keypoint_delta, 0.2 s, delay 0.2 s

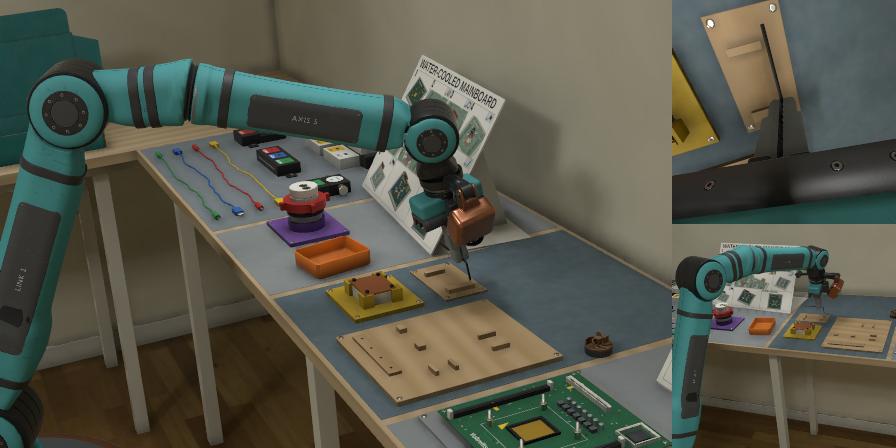R 143 711 1697, 17 98 12, 91 -20 36, 2. Camera 763, -3 35 93, 100 8 0

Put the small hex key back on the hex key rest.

R481516493506499502498501499
